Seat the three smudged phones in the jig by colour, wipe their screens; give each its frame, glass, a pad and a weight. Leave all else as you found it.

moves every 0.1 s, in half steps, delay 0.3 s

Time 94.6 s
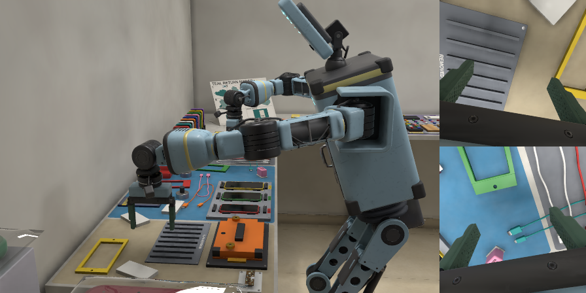C515 R520622730500600500530500595096e587559766 L451629543500600500401500513101e525561524

B553504499
B554504500
B549503500
B538503500
B521502499
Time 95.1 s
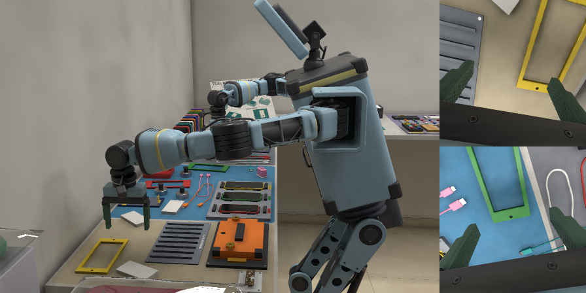C515 R499622732500600500530500595096e569559767 L430630545500600500401500514101e507561525

hold
hold
hold
hold
hold
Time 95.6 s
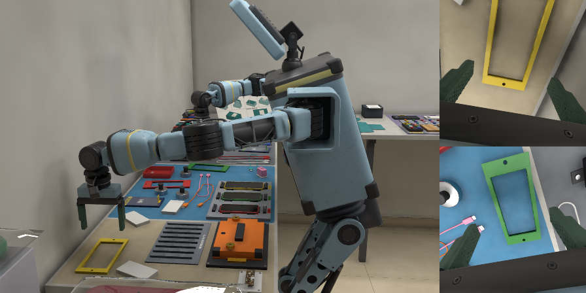C515 R485622733500600500530500595096e552559769 L416630546500600500401500514101e490561527

hold
hold
hold
hold
hold
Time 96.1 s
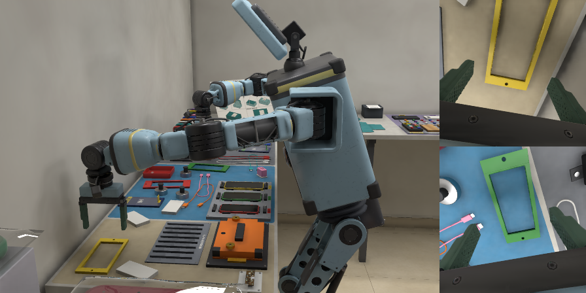C515 R486622733500600500530500595096e553559769 L417629546500600500401500514101e491561526

L498532501
L498560501
L501572502501500498500
L498560501
L498550501
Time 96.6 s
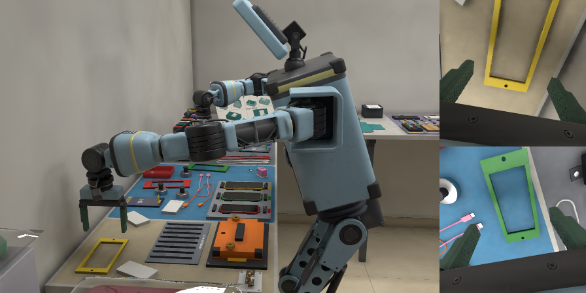C515 R486622733500600500530500595096e553559769 L417634546500600500401500514101e490562527

L500538500
L500520500
L500506500
hold
L500500500500500500480
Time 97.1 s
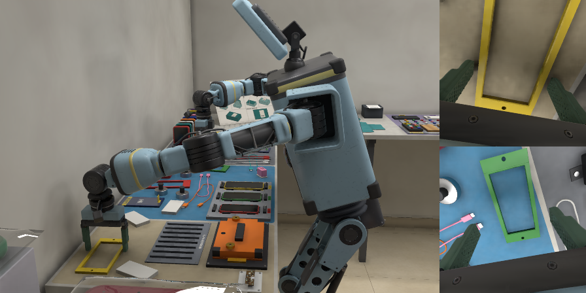C515 R486622733500600500530500595096e553559769 L417647547501600501401501513101e489570532

hold
hold
hold
hold
L500500500500500500492
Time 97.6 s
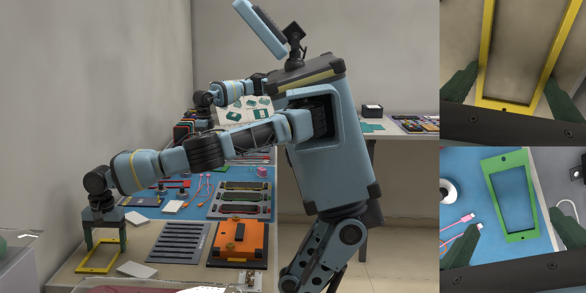C515 R486622733500600500530500595096e553559769 L417648547501600501401501514088e489570532

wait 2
L501460502
L506420509500498500500
L525408533500488500500
L548430562499478498500
L565456586500468500500
L575484602500462500500e511478480
L581500609499460498500e503486495
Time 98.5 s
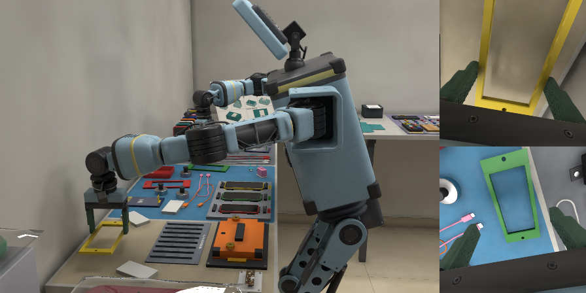C515 R486622733500600500530500595096e553559769 L420633551501600501400501508088e491563527

L582500611501460498500e496490507
L581502609502460499500e490494517
L582500611500458500500
L581502609499458498500
L579500609502460499500
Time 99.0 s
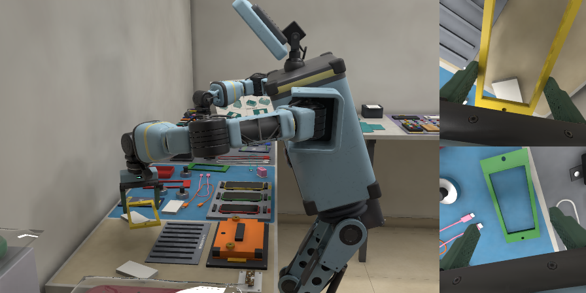C515 R486622733500600500530500595096e553559769 L441629578500600500404500473088e493558523

L579500609502460499500
L581500609500460500500e471498568
L581502609499458498500e471496578
L581500609500458500500
L581500607500460500500
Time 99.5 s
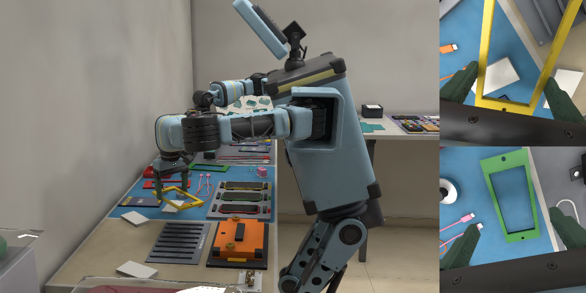C515 R486622733500600500530500595096e553559769 L463629608500600501420501439088e487557533

L583502608502460499500
L579500607502458499500
L579498607500458500500e497504613
L581500607500460500500e507504616
L580500605502462499500e514508614
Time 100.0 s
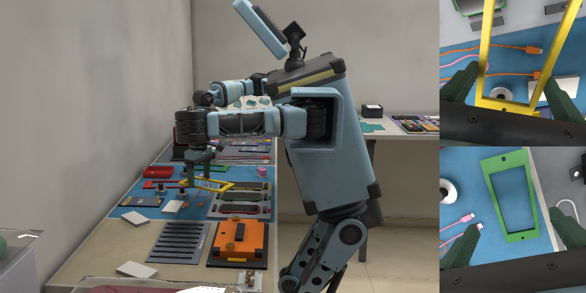C515 R486622733500600500530500595096e553559769 L486629637500600500449501414088e481558557

L568500589502466499500e518508597
L552500571502472499500
L529498540502484499500
L509500512
L500500500
